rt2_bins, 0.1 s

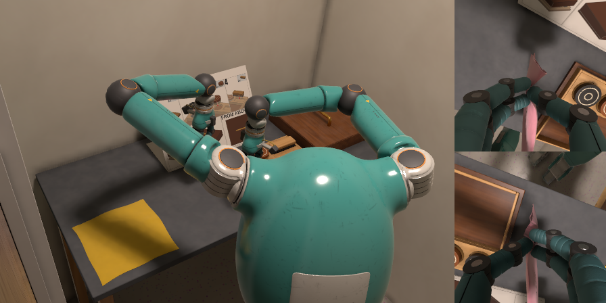R 297 128 171, 0 -1 -100, -79 61 -1, 0, tips 0 -6 143, 12 7 145, -12 7 145. L 412 281 174, 0 0 -100, 79 -61 0, 0, tips 0 5 143, 12 -7 145, -12 -7 145. Base. Camera -805 304 1145, 77 -7 -63, -5 -100 5

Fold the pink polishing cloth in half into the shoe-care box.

0 140 115 129 128 130 144 255 128 128 128 128 128 128 128 128 128 130 121 129 128 128 144 255 128 128 128 128 128 128 128 128 128 128 128 128
